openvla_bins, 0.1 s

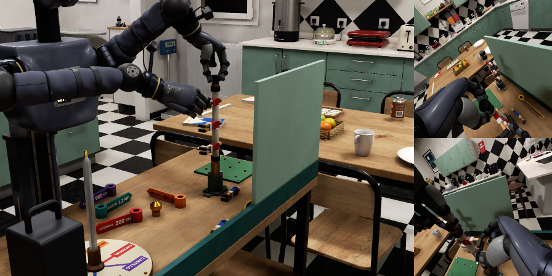R -15 -93 1341, 49 29 82, 82 17 -54, 16, tips 15 25 124, 15 68 125, 6 44 74, -10 40 66, -21 39 60. L 23 -172 1365, 10 98 20, -73 21 -65, 25, tips 14 -27 124, 24 -66 125, 6 -67 125, -10 -40 66, -21 -39 59. Base. Camera 600, 0 -95 -30

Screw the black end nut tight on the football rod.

128 128 128 128 128 128 43 128 128 128 128 128 128 128 128 128 128 128 128 128 128 128 128 128 128 128 142 132 20 129 126 127 128 129 128 128 129 128 128 128 128 128 128 128 128 128 128
